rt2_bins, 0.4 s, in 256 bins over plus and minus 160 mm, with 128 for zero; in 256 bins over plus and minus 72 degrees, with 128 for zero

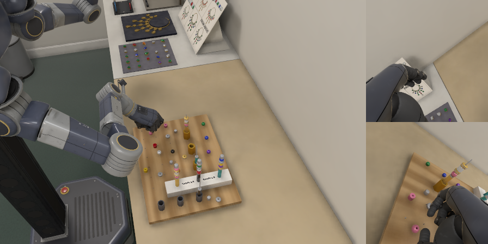R 436 -13 61, 4 3 -100, 98 -21 3, 11, tips 17 28 106, 18 65 107, 6 43 74, -10 40 66, -22 39 59. L 505 339 417, 0 0 -100, -100 0 0, 96, tips 15 12 123, 21 -106 124, 4 -106 125, -13 -107 122, -28 -104 102. Base. Camera 390 -814 974, 15 65 -74, 97 -23 -1

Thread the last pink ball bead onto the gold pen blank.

0 127 128 118 128 128 129 224 128 128 128 128 128 128 128 128 128 128 129 129 128 128 128 128 128 128 128 128 128 0 128 128 128 128 128 128 128 128 128 128 128 128 128 128 128 128 128 128
